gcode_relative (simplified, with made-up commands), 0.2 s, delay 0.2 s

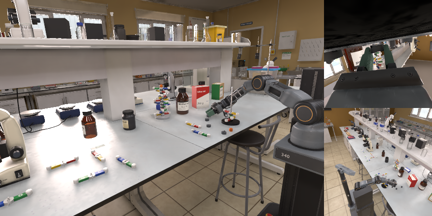R 7 -649 932, 72 -48 -50, 56 83 0, 29. Base. Camera 1146 226 1369, -59 -76 -26, -78 62 -5

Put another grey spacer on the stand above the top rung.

G91 G1 X-5.2 Y23.7 Z40.9 A0.6 B0.9 C0.4 S0.0
